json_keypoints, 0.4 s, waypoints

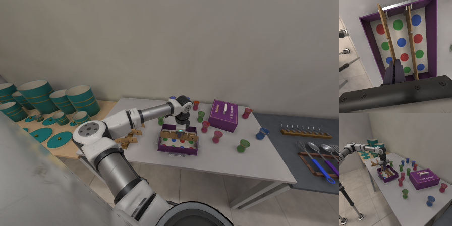R 638 196 97, -2 3 -100, 93 37 0, 2. Base. Camera 244 41 630, 66 37 -65, 49 -87 0
{"arm": {"points": [640.0, 191.9, 217.3, 627.9, 191.9, 97.4, 648.4, 200.0, 97.4]}, "base": [0.0, 0.0, 0.000]}

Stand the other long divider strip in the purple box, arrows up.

{"arm": {"points": [636.9, 197.6, 211.7, 628.0, 193.8, 91.6, 646.7, 201.2, 91.7]}, "base": [-0.2, 0.0, 0.000]}
